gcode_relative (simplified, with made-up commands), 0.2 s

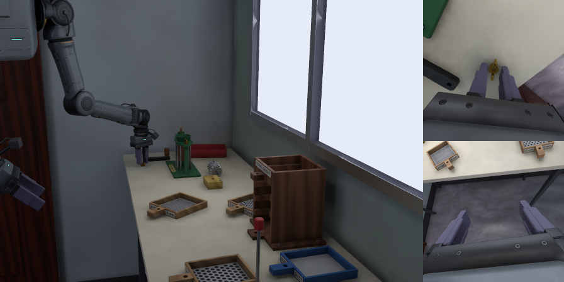R 503 -148 990, 39 63 -67, 85 -52 0, 94. L 24 657 825, 0 0 -100, -13 -99 0, 25. Base. Camera 1559 -746 1408, -61 76 -23, 78 62 0

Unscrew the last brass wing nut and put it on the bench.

T2 G91 G1 X0.9 Y0.2 Z12.7 A0.0 B0.1 C-0.2 S24.9
